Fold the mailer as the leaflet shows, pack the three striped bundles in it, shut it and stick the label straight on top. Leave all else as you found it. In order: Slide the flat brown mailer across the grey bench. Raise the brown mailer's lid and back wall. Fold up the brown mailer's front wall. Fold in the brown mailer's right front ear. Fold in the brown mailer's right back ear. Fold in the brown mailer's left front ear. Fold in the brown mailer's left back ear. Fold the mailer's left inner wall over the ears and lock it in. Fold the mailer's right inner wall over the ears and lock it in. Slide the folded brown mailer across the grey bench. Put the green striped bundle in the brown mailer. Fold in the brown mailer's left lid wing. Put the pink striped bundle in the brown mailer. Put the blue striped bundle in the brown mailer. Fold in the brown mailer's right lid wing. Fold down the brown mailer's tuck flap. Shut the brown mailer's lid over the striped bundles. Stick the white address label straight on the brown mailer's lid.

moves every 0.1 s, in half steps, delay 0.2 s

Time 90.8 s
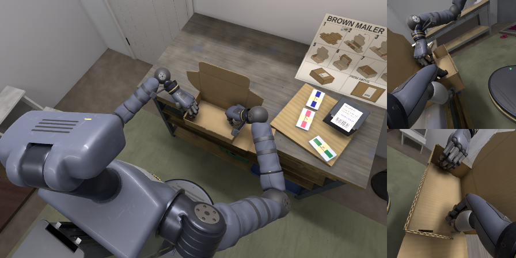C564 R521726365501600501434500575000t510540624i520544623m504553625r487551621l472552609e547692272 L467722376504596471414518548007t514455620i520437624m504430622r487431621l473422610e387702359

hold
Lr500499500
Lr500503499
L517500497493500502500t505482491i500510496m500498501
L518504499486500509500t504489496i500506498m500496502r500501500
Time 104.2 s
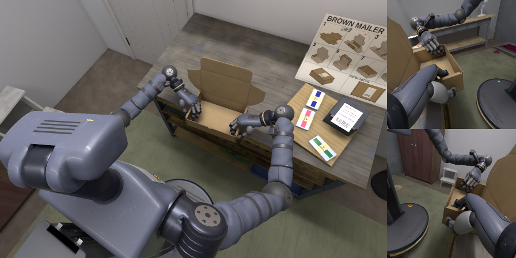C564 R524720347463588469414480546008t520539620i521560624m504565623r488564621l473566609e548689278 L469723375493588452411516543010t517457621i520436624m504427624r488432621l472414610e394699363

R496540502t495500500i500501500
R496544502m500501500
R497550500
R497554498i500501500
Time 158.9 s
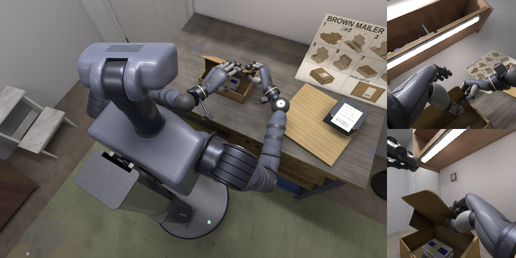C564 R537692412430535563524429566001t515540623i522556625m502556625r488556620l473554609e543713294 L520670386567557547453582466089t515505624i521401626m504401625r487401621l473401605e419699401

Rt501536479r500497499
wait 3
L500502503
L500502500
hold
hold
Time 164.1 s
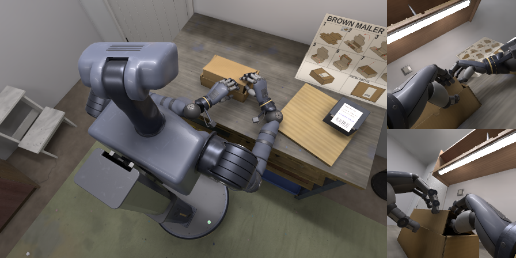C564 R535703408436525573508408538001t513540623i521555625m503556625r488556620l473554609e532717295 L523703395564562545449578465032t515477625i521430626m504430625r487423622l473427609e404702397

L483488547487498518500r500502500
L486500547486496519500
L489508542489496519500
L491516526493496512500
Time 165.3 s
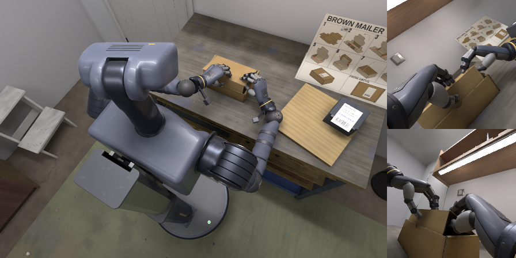C564 R535703408436525573508408538001t512539623i520555625m503556625r487556620l473554609e532717295 L515701410547581535435559452032t515477625i521429626m504430625r487429622l473427609e400690409

R499504502t500498500i499502500m500502500r500502500l500502500 L498506499
R499502502494500495500t500498500i500503500m500503500r500503500l500503500 Li501501499
R500502503485496489500t500497500i500504500m500504500r500504500l500505500
R501502506476492485500t501488500i500514500m500512500r500511501l500511500 Li500502499
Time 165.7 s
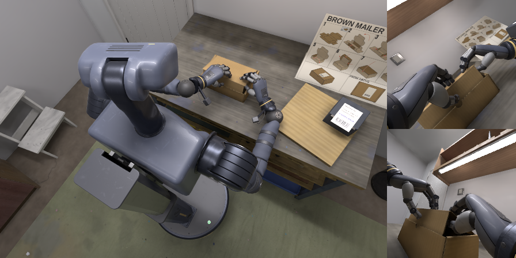C564 R535703408437527573507408540006t512537624i520557625m503558625r487557620l472555609e532717295 L514701409547581535435559452033t515477625i521428626m504430625r487429622l473427609e400690408

R503502502471490482500t502486500i501515500m500511500r500511501l498513500 Li500503500
R507502500473488480500t503487499i501508500m501507500r500508501l499512500
R510500500473488480500t503492500l500507500
R511500498473490480500t503496500i500498500l501503500
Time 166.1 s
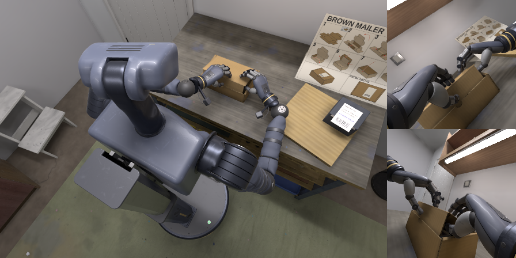C564 R535703408438547562493417556032t513523624i520571625m503569625r487569621l472568609e543713293 L514701410547581535435559452033t515477625i521428625m504429625r487429622l473427609e400690408

R519498494477492483500t502499500 Li500504499
R523494492484494488500t500504500
R528492488490496493500t499506501
R535488483e525480489 L498506499
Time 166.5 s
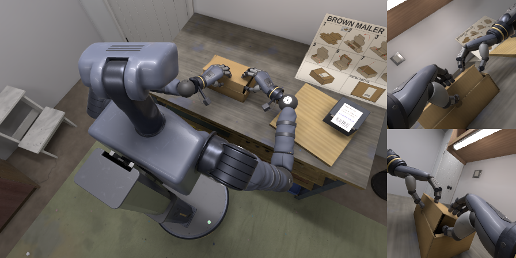C564 R539703407441565548478430568037t516518624i521570625m504570625r487570621l472573609e557705294 L514701410547581535435559452033t515477625i521429625m504429625r487429622l473427609e400690408

R545484479 L496522495
R547482477502502501500 L494540491
R532490476508512496500 L494546491i500504500e489512487
R513500475515522489500 L496544492
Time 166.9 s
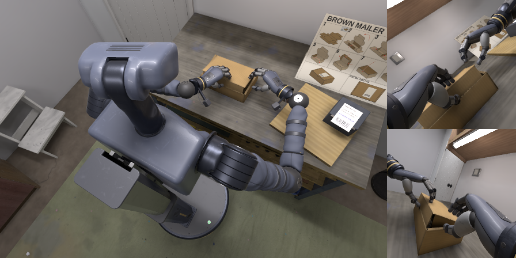C564 R547700403442568545476433570032t515523625i521570625m504570625r487570621l472573609e563701292 L514704409547581535435559452033t515477625i521429625m504429626r487429622l473427609e399690408

R503504472519526487500 L496534495i499503500
R502506474519526487500 L498526496m500501499
R502508477519526487500 L498518499
R504508478521526488500 Lm500503499
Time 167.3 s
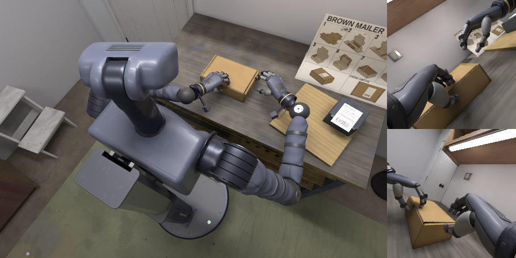C564 R551699398456566561482427565032t515523625i521570625m504570625r487570621l472573609e560703282 L513712408547581535435559452033t515477625i521430626m504428626r487429622l473427609e397693405

R504506478521526488500
R503506480519526487500
R502506487511516491500 Li501502499
Lm500503499
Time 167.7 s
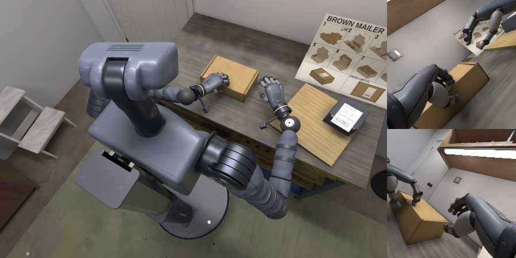C564 R553700394476558578487419557032t515523625i521570625m504570625r487570621l472573609e549708271 L513713407547581535435559452032t515477625i520431626m504428625r487429622l473427609e397694404

R500502503
Li500501500m500504500
R505502496500502500500 L499498502
R528498476503510500500 L495468506496500505500
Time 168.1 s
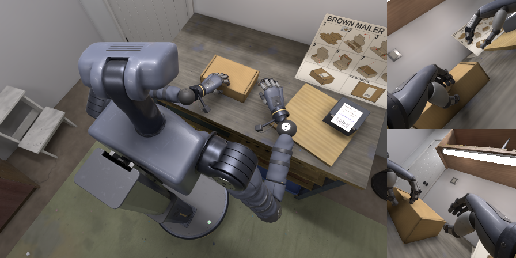C564 R553700393481556581487417554032t515523625i521570625m504570625r487570621l472573609e544710269 L513713407547581535435559452032t515477625i521431625m504429625r487429622l473427609e397694404

R551496453506520499500 L492440514493502510500i500499500e508456540
R566500440506524499500 L486446522489506519500m500499500
R572508436506526499500 L479470532484508528500m500498500
R573512437507528498500e451506472 L476482537480508530500
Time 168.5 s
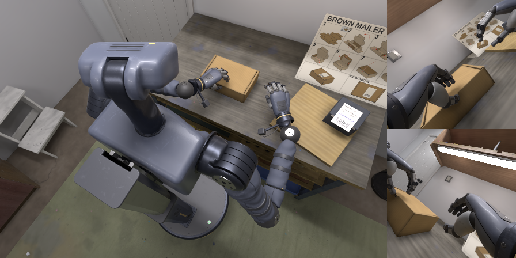C564 R561699386489554584492416553032t515523625i521570625m504570625r487570621l472573609e541710264 L512705409544584531431554451030t515477625i521431625m504432625r487429622l473427609e397690408

R575514438508528499500e451508479 L474486538480508530500
R575514438508528499500 L477486538482510531500
R576512437506528499500 L477486538483512530500
R574514436506528499500 L476488539484516528500
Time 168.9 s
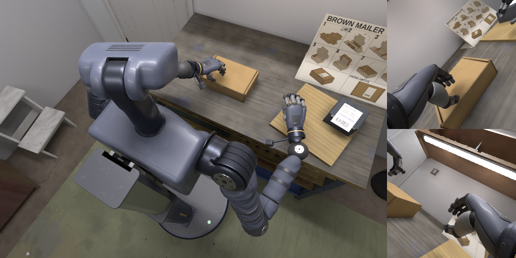C564 R578701372507549587502413549032t515523625i521570625m504570625r487570621l472573609e531711257 L506701417524595517419530450032t515477625i521430625m504430625r487429622l473427609e396675417

R573512437507528498500 L474492538486522527500
R574512440507528498500e473508513 L476494537489526522500
R574512440507528498500e484508515 L478494536491530519500
R575514438508528499500e486510519 L481496533495532514500
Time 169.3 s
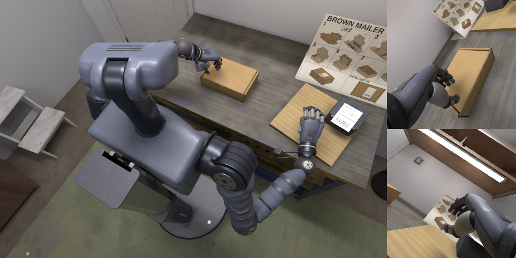C564 R596703358526545585511411543032t515523625i521570625m504570625r487570621l472573609e522713258 L500698425505600504409507460032t515477625i521430625m504430625r487429622l473427609e395663422

R575512438507528500500e492510524 L482500531497534510500
R575512438506528499500e498508526 L483502530499536509500
R569512444506526499500e503508527 L484502528500536507500
R543510465504516498500 L486502529501536506500
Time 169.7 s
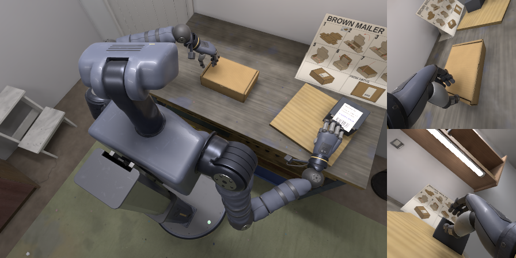C564 R613705345544540581519408535032t515523625i521570625m504570625r487570621l472573609e519715262 L495697432496600501401496484032t515477625i521430625m504430625r487429622l473427609e394657423

R514504488501506498500 L486502529501536506500
L486502529501536506500
L487502528499538504500
L487502528501538506500
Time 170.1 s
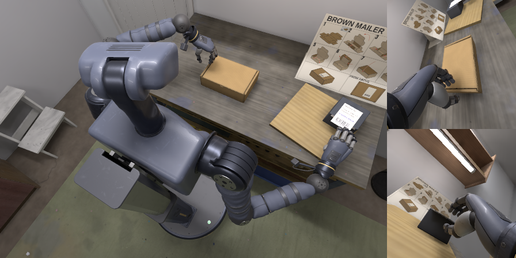C564 R621706338552538577521407531032t515523625i521570625m504570625r487570621l472573609e519716266 L492697438492600503401491511032t515477625i521430625m504430625r487429622l473427609e395656424

L487502528501536506500
L489502529501536506500
L490502527499534504500
L494502515500520503500
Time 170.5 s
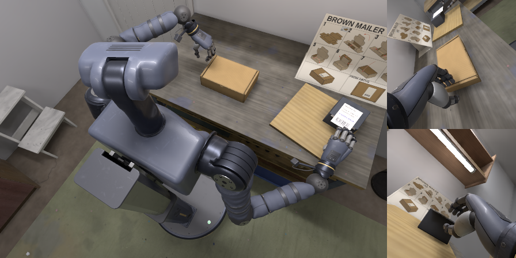C564 R621706338552538577521407531032t515523625i521570625m504570625r487570621l472573609e519716266 L489697445489599505408488538032t515477625i521430625m504430625r487429622l473427609e400655425

hold
hold
hold
hold
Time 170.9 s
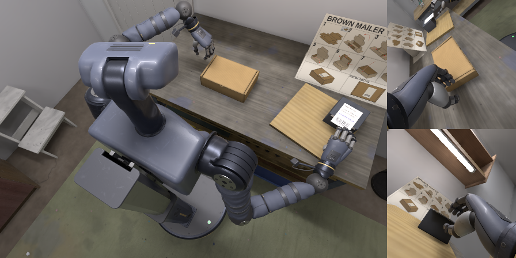C564 R621706338552538577521407531032t515523625i521570625m504570625r487570621l472573609e519716266 L488697448488599507414486549032t515477625i521430625m504430625r487429622l473427609e404655426

hold
R502502501
L498502499
hold
hold
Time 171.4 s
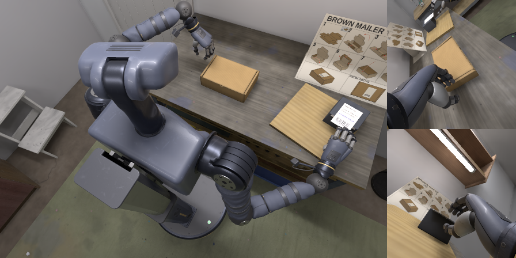C564 R621706338552538577521407531032t515523625i521570625m504570625r487570621l472573609e519716266 L488697448488599507414486549032t515477625i521430625m504430625r487429622l473427609e404655426

hold
R511500518t500506500i500497501m500496501r500496500l500495500
R522500534
R528502540t500506500i500496500m500495500r500495500l500495500
R526502536t500505500i500493500m500494500r500495500l500495500
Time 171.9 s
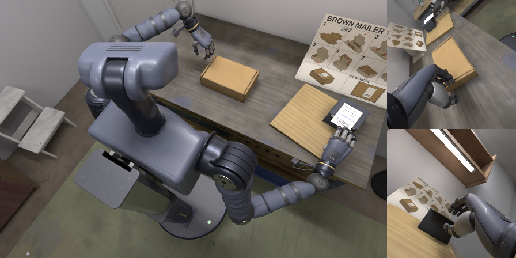C564 R622706340552538577521407531030t515524625i521570625m504569625r487569621l472572609e521717267 L487697447488599507414486549032t515477625i521430625m504430625r487429622l473427609e404655426

R515500523t500505500m500494500r500496500l500495500
Rt500505500i500494500m500494500r500495500l500495500
Rt500505500i500493500m500494500r500495500l500495500
Rt500505500i500494500m500494500r500495500l500495500
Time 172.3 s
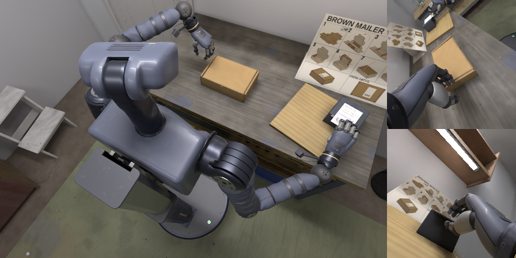C564 R627706347552538577521407531015t515532625i521563626m504562626r487563621l472565609e526717273 L488697448488599507414486549032t515477625i521430625m504430625r487429622l473427609e404655426

Rt500505500i500493500m500494500r500495500l500495500
Rt500505499i500493499m500494499r500495500l500495500
Rt500504499i500496499m500498499r500494500l500495500
Rt500505498r500492500l500493500
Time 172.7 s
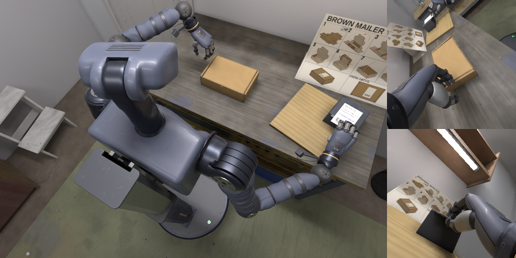C564 R627706347552538577521407531002t515538625i521555626m504554626r487557621l472558609e526717273 L487697447488599507414486549032t515477625i521430625m504430625r487429622l473427609e404655426

Rt501510497i500496498m500498499
Rt501512496i500494497m500496498r501498499
Rr501497499
Rt501512496i499494498l500499500
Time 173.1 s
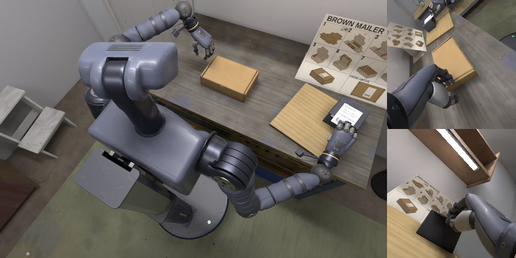C564 R627706347552538577521407531000t515539625i521553626m504553626r487551623l472551609e526717273 L487697447488599507414486549032t515477625i521430625m504430625r487429622l473427609e404655426

R500502500i499493498r500497499
R498490499r501496498
R498474496e510492473
R495454494
